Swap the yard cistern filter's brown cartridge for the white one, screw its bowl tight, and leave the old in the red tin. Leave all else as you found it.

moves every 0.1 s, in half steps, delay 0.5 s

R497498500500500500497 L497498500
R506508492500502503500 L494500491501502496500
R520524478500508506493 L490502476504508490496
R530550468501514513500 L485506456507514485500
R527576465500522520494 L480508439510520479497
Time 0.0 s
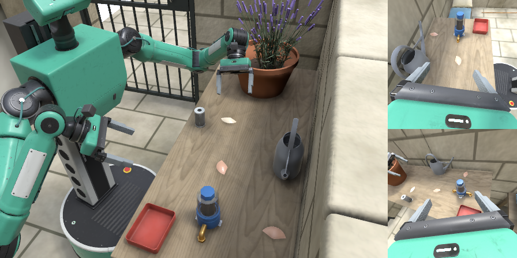C542 R449657408581557510509506401110e357693362 L530681500489567426407519530110e497704601

R519596471498528524500 L477508436512524475500
R509608477498532524494 L478506440513526473500
R503610480498532524500 L479508445513526476500
R504604479498532524497 L479508442513526476495
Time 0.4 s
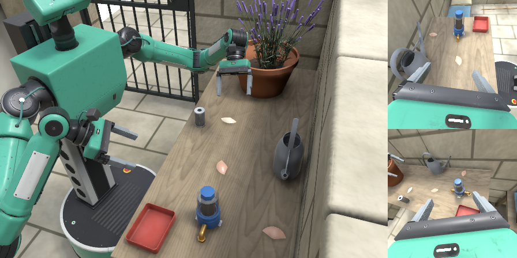C542 R453663404579561507503507400100e357695362 L528682495490569429410523536106e500703597

R507590479497530520500 L480508439513526476500
R510574482498524516500 L478508438513528476497
R507548487498516510500 L477508436513528479500
R503518494 L475508437513530479497
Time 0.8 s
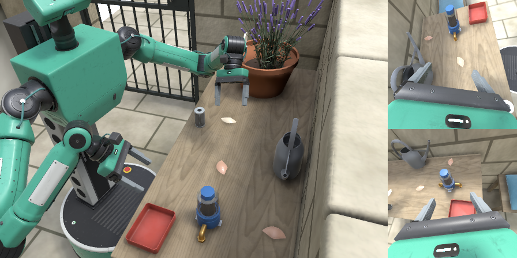C542 R456684399567574491481505402088e357699365 L525684482490577437423534553103e507701584

R499502499 L477508439513530479500
L477510439514530480500
L477508436513530482500e514470428
L478508438514530483495e516456437
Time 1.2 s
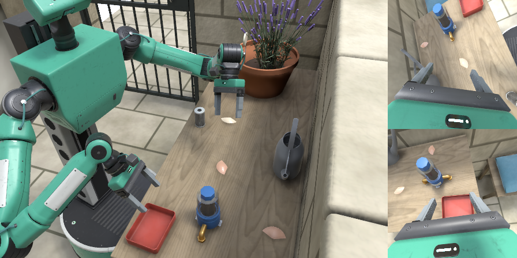C542 R459700395555581479464501407085e360704367 L521687469492584447441539571095e512698570

L480508439514530483500e512456435
L480508439513532485497e505466428
L477508436513532485500e504460429
L477508439514534486500e505448434
